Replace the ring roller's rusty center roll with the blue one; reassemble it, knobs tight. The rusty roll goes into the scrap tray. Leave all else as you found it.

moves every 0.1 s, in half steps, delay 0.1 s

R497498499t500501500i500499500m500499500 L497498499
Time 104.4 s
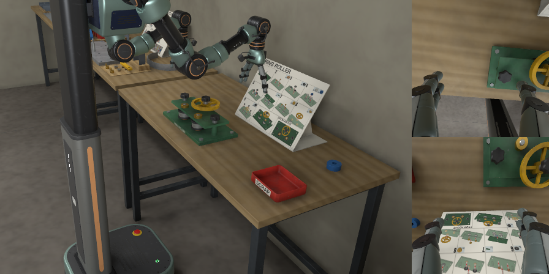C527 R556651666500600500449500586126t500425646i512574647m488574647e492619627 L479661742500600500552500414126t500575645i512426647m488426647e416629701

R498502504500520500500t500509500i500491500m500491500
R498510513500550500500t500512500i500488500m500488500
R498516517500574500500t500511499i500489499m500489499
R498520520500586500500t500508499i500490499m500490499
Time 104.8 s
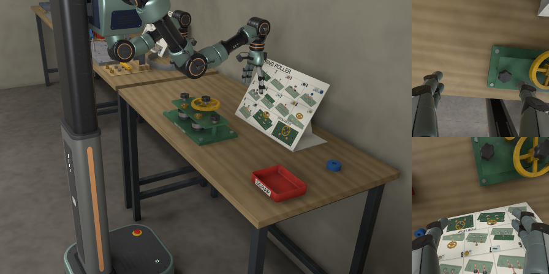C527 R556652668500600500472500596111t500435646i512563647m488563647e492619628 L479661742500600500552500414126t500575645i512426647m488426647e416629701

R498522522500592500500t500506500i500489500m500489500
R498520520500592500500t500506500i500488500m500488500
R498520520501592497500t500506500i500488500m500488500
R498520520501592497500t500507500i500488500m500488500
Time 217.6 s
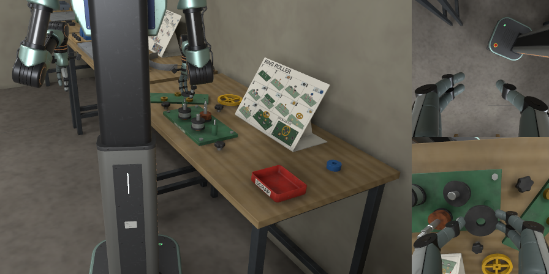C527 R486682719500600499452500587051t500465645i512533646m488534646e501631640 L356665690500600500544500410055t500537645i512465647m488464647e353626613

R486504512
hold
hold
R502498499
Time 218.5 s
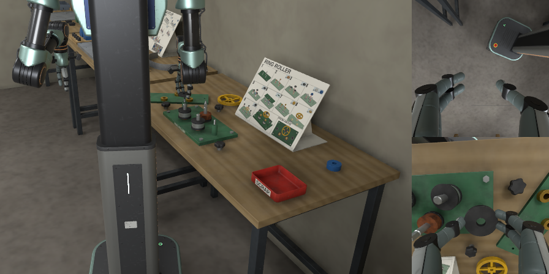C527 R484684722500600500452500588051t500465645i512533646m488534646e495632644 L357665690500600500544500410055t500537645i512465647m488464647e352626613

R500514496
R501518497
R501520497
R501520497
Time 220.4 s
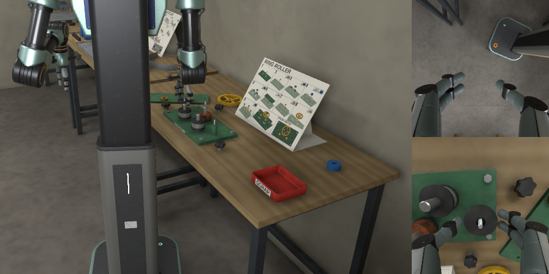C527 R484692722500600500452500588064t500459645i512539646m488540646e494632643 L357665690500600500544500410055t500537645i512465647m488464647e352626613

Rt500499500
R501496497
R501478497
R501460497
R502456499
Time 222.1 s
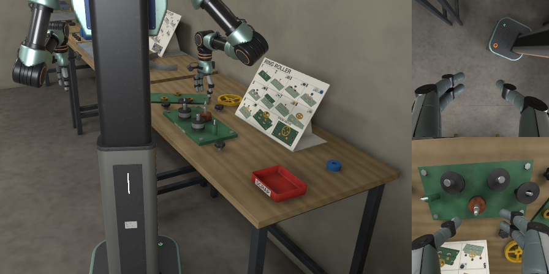C527 R508673696500600500452500588068t500457645i512542646m488542646e548601629 L357665690500600500544500410055t500537645i512465647m488464647e352626613

R501542497
R499548498
R499552498
R499554498
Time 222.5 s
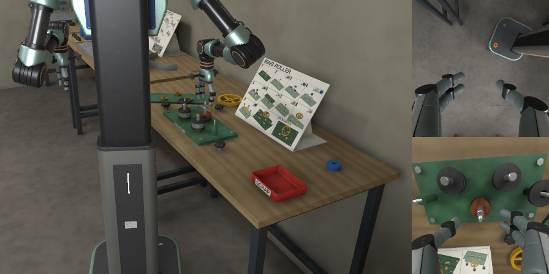C527 R509682695500600500452500588068t500457645i512542646m488542646e541607625 L357665690500600500544500410055t500537645i512465647m488464647e352626613

R500552500
R500546500
R499540498
R499526498
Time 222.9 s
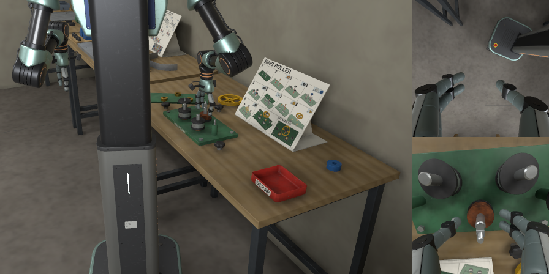C527 R509694695500600500452500588068t500457645i512542646m488542646e531614622 L357665690500600500544500410055t500537645i512465647m488464647e352626613

R500512500
hold
hold
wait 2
Rt500505500i500495500m500495500
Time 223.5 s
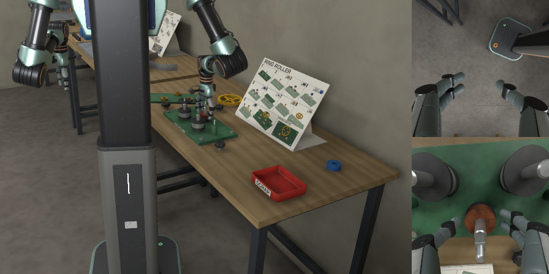C527 R508697695500600500452500588068t500457645i512542646m488542646e528616622 L357665690500600500544500410055t500537645i512465647m488464647e352626613

hold
Rt500505500i500495500m500495500
Rt500505500i500495500m500495500
Rt500505500i500495500m500495500
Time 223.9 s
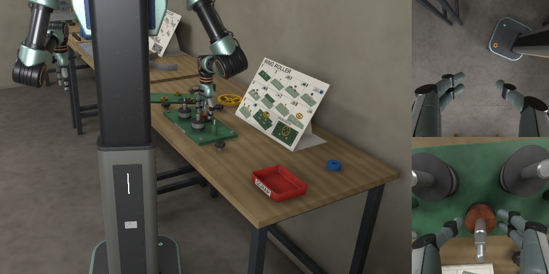C527 R508697695500600500452500588058t500462645i512537646m488537646e529616622 L357665690500600500544500410055t500537645i512465647m488464647e352626613

Rt500505500i500495500m500495500
Rt500505500i500495500m500495500
Rt500499500i500495500m500495500
Rt500501500i500499500m500500501
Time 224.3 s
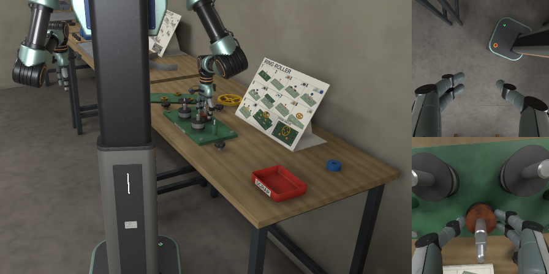C527 R508697695500600500452500588049t500465646i512531647m488531647e529616622 L357665690500600500544500410055t500537645i512465647m488464647e352626613

Rt500510498i500494499m500494499
Rt500520495i500488497m500487497
Rt500527492i500481495m500481495
R499492498
R499478498t500526492i500480495m500480495
R500466500
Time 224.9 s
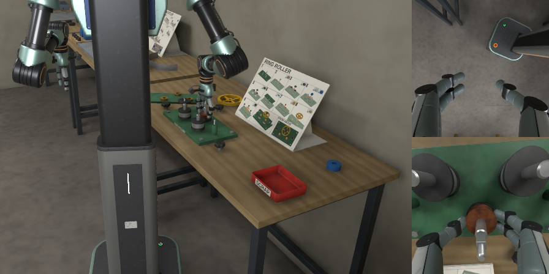C527 R508696695500600500452500588045t500469645i512531646m488531647e529615622 L357665690500600500544500410055t500537645i512465647m488464647e352626613

R500460500
R499458498
R499458498
R500460500
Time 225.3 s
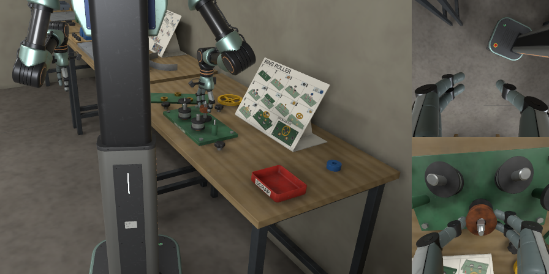C527 R509688695500600500452500588045t500469645i512531646m488531647e535611623 L357665690500600500544500410055t500537645i512465647m488464647e352626613

R498460501
R497460499
R499460498
R499462498
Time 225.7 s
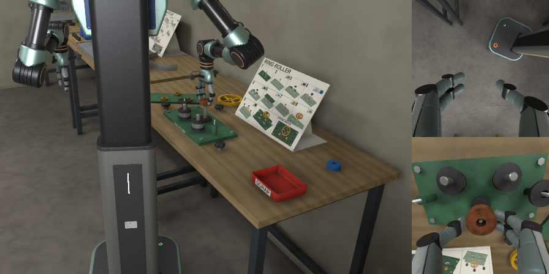C527 R508680695500600500452500588045t500469645i512531646m488531647e542606625 L357665690500600500544500410055t500537645i512465647m488464647e352626613

R500466500
R500474500
hold
hold
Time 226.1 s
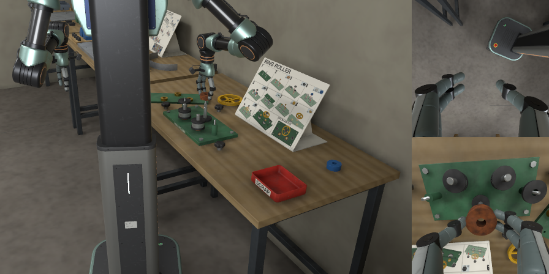C527 R509674695500600500452500588045t500469645i512531646m488531647e550600629 L357665690500600500544500410055t500537645i512465647m488464647e352626613

hold
B499499498
B497496491
B494492480
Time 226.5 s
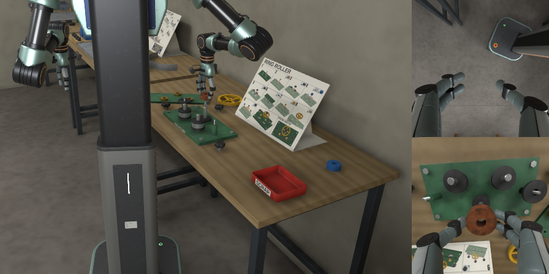C527 R510674694500600500453500588045t500469645i512531646m488531647e551600628 L358665690500600500543500410055t500537645i512465647m488464647e353626613

B491488468
B487485458
B484481449
B481478441
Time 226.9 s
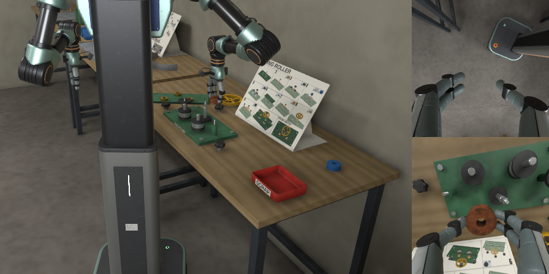C527 R522674682500600500463500593045t500469645i512531646m488531647e555600615 L370665694500600500533500406055t500537645i512465647m488464647e357626617

B479475433
B478474430
B477473425
B475472423
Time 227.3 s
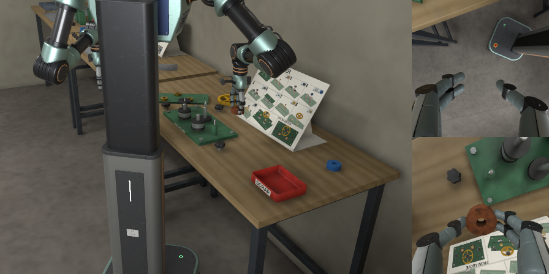C527 R543674654500600500483500598045t500469645i512531646m488531647e561600583 L398665697500600500513500401055t500537645i512465647m488464647e367626624

B475472423
B476473425
B478475429
B479476433
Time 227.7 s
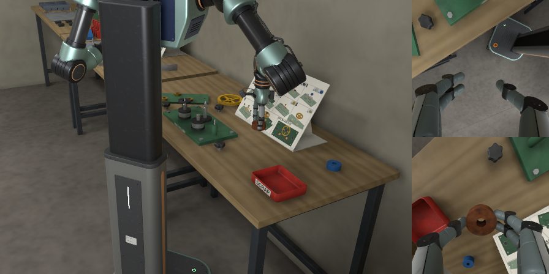C527 R560674617500600500506500600045t500469645i512531646m488531647e560600544 L428665693500600500490500401055t500537645i512465647m488464647e381626629

B481478439
B484481448
B487484458
B490487467
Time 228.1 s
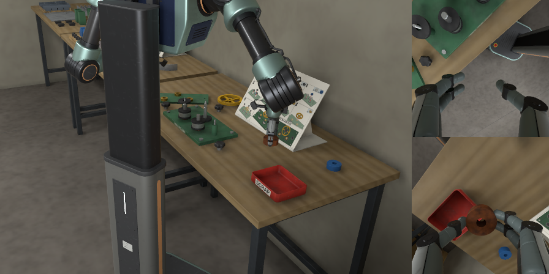C527 R566674588500600500523500597045t500469645i512531646m488531647e553600514 L449665685500600500472500404055t500537645i512465647m488464647e393626631

B494492478
B497497490
hold
hold
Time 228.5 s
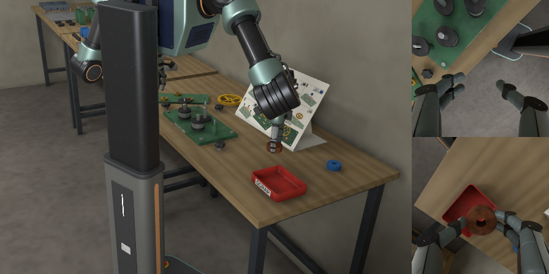C527 R566674578500600500529500596045t500469645i512531646m488531647e548600503 L455665682500600500467500406055t500537645i512465647m488464647e397626632

hold
hold
hold
hold
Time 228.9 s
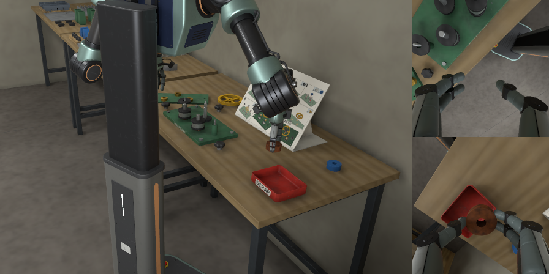C527 R566674579500600500529500596045t500469645i512531646m488531647e548600503 L455665683500600500467500406055t500537645i512465647m488464647e397626632

R497496499
hold
hold
R501512490500484500500t500525492m500479494
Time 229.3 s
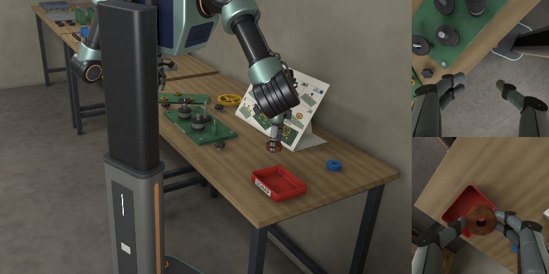C527 R566674579500600500529500596045t500469645i512531646m488531647e548600503 L455665683500600500467500406055t500537645i512465647m488464647e397626631

R508530477500464500500
R512548465500446500500
R516558459500432500500
R515560457500432500500
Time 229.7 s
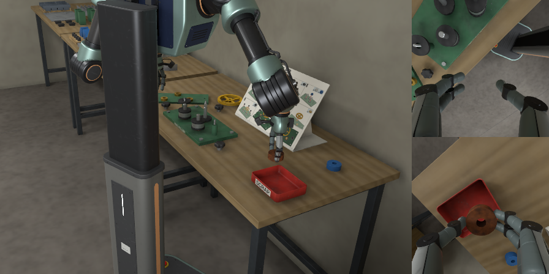C527 R568683573500600500498500600045t500469645i512531646m488531647e548598502 L455665683500600500467500406055t500537645i512465647m488464647e397626631

R512550465502440499500
R508534477502456499500
R504520484499472498500
R502508492499486498500
